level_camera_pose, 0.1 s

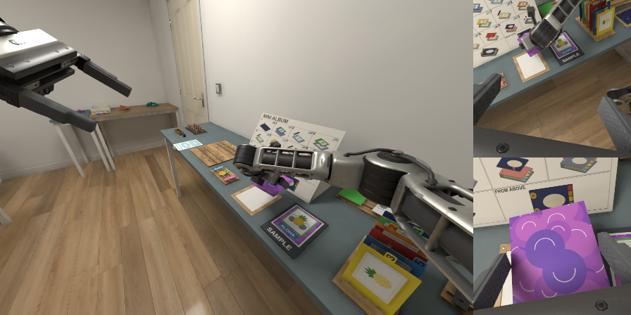R 134 340 481, 52 69 50, 69 0 -72, 99. L -224 43 285, 76 61 23, 3 31 -95, 110. Base. Camera 1246, 0 46 89, 100 0 0
R534585370552569550569500428099 L444511321576561523503531405110 B500500500

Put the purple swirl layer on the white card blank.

R529595372557570544561500421097 L444510321
